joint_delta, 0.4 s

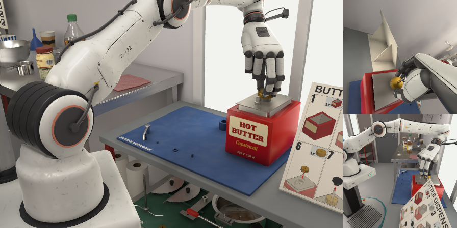R joints -30 55 42 -82 141 77, 676 222 216, -1 -2 -100, -26 -97 2, 37, tips 17 36 176, 34 95 178, 9 95 178, -14 61 79, -31 59 72. Torso joints 508. Base. Camera 69 -598 552, 32 86 -39, 93 -35 -3

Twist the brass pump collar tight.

R502505495502507498505t500497500i501503500m500502500r500500500l501500500 B500500500
